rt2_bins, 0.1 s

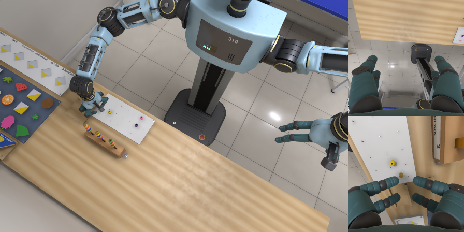R 478 -412 74, 0 1 -100, 97 -26 -1, 23, tips 19 -19 109, 19 20 110, -19 19 109, -19 -18 109. L 404 340 518, 0 0 -100, 0 -100 0, 112, tips 19 66 131, 19 -66 131, -19 -66 131, -19 66 131. Base. Camera 716 68 1078, -36 -12 -93, -47 88 6

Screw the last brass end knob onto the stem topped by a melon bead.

0 128 128 119 127 129 131 203 128 128 128 128 128 128 128 128 128 128 128 128 128 128 128 128 128 128 0 128 128 128 128 128 128 128 128 128 128 128 128 128 128 128
